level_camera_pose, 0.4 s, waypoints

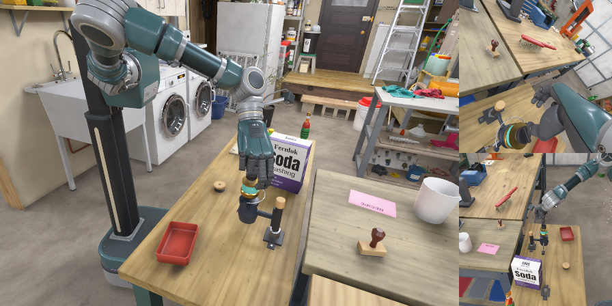R 86 346 507, 1 100 1, 19 1 -98, 38, tips 12 21 124, 24 74 125, 6 74 125, -10 40 66, -21 40 60. Camera 558, 2 49 87, 100 -5 0
R522586377501600501519501402038t500500500i500500500m500500500r500500500l500500500

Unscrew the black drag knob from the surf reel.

R523586380501600501515501401038t505500501l499500500
